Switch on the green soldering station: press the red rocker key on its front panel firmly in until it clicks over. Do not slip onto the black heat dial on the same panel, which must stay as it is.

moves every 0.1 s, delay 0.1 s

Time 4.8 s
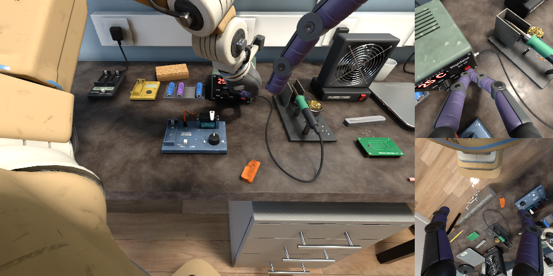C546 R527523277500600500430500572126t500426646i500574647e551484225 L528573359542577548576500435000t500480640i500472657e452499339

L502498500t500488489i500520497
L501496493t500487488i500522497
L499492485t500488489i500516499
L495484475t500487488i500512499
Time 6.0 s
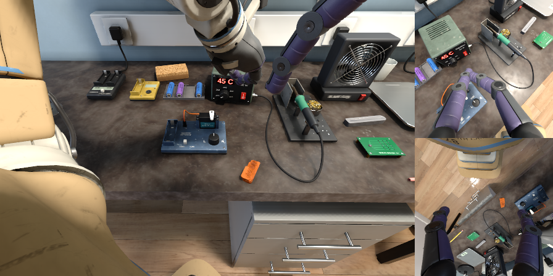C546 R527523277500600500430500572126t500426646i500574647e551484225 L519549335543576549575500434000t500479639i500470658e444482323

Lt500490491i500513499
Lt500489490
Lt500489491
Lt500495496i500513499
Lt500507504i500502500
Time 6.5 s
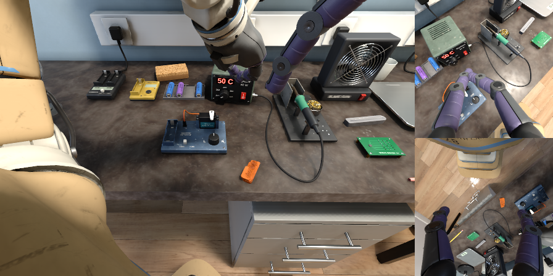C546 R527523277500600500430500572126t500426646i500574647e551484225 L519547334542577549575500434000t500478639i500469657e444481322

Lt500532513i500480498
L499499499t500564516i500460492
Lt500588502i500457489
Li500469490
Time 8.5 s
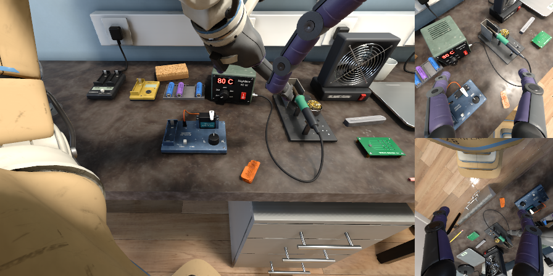C546 R527523277500600500430500572126t500426646i500574647e551484225 L519547334542577549575500434126t500574646i500426647e443481322

done
